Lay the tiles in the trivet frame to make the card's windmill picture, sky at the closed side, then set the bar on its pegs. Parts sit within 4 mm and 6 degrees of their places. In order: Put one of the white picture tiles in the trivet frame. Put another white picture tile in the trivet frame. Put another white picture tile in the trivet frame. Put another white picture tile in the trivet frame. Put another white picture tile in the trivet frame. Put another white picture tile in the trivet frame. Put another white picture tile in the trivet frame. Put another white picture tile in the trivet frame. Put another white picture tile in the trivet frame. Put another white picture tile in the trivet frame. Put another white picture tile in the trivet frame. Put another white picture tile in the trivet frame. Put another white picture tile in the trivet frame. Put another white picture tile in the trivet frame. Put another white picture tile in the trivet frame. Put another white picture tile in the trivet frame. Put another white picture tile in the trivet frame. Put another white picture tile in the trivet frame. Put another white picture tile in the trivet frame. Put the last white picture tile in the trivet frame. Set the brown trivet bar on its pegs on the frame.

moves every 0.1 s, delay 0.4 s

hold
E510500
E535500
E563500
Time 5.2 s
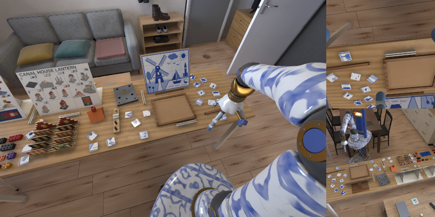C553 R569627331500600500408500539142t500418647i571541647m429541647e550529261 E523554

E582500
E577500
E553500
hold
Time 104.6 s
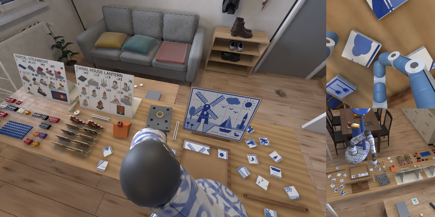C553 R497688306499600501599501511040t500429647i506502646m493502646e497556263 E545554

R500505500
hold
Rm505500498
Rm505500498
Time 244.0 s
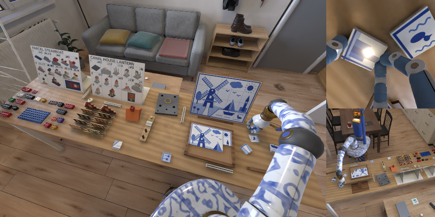C553 R646691349502600500405502470033t500441648i506504646m494504646e605594287 E545554

R465495473500550501500
R466497475500550501500
R466499475500550501500
R466499475499550501500
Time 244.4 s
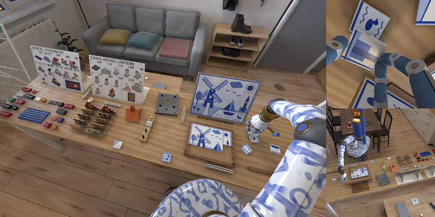C553 R634682341502600500401502515033t500442648i506504646m494504646e598573283 E545554

R465500474499549501500
R464501473500548500500
R464503473500544500500
R466505476500538501500
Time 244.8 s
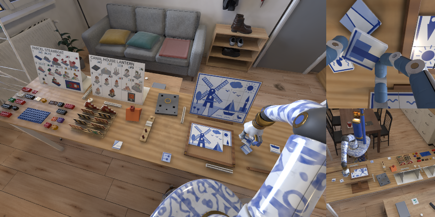C553 R619681330501600500437501577033t500442648i506504646m494504646e586560283 E545554

R476509484499525501500
R486512492499513501500
R494509497
R498503499500501500500
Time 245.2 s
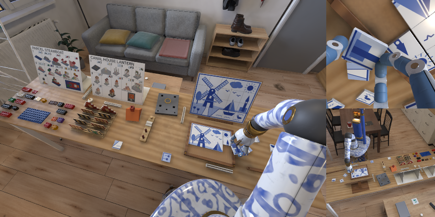C553 R602682317501600499509501600033t500442648i506504646m494504646e572552282 E545554

hold
hold
R500500505498500495500
R500501508497499491500
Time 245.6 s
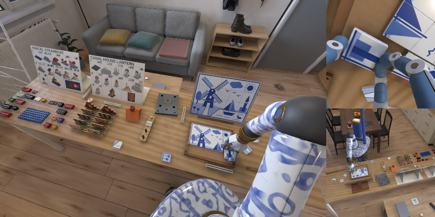C553 R596686314500600499526501596033t500442648i506504646m494504646e570553283 E545554

R498503509497499489500
R499505507498500491500
R499505506499500494500
R498504504
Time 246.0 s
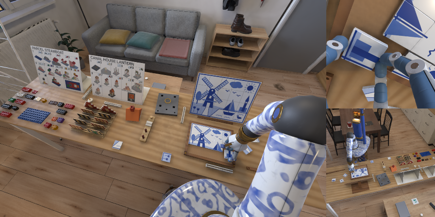C553 R596686315502600498527501596033t500442648i506504646m494504646e568553285 E545554

R498502501
R497501500500500501500
R498502500501500504500
R501502500502500507500
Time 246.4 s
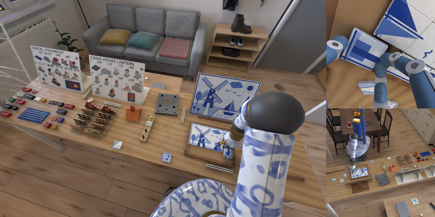C553 R596687318515599495526501596033t500442648i506504646m494504646e558556290 E545554

R503503499503500510500
R504504499503500510500
R503503499502500507500
Ri497498499m504498498
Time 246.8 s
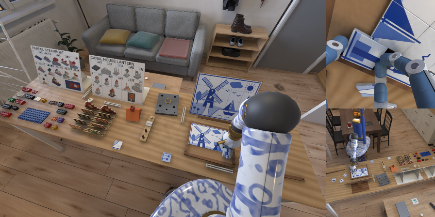C553 R596688318513599495526502596032t500442648i506504646m493503646e559557290 E545554

hold
Ri497498498
Rt500495500i496498498
Rt500494499
